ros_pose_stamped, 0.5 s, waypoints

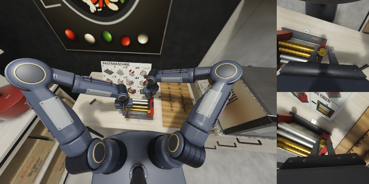R 430 -115 973, -1 0 -100, 44 -90 0, 24. L 329 71 972, -1 0 -100, -4 100 0, 35. Base. Head -3 55. Camera 45 -4 1596, 57 -3 -82, -6 -100 0
right_pose: {position: {x: 0.4297, y: -0.1150, z: 0.9731}, orientation: {x: -0.975, y: -0.224, z: 0.002, w: 0.001}}
right_gripper: {position: 0.0241}
left_pose: {position: {x: 0.3287, y: 0.0708, z: 0.9716}, orientation: {x: 0.022, y: -1.000, z: 0.000, w: 0.003}}
left_gripper: {position: 0.0351}
base: {forward: 0.0000, left: 0.0000, turn_left: 0.000}
head: {pan: -0.060, tilt: 0.959}

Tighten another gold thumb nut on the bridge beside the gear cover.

right_pose: {position: {x: 0.4299, y: -0.1144, z: 0.9728}, orientation: {x: -0.975, y: -0.223, z: 0.003, w: 0.001}}
right_gripper: {position: 0.0184}
left_pose: {position: {x: 0.3288, y: 0.0702, z: 0.9727}, orientation: {x: 0.537, y: -0.843, z: -0.002, w: 0.002}}
base: {forward: 0.0001, left: 0.0003, turn_left: 0.000}
head: {pan: -0.058, tilt: 0.958}
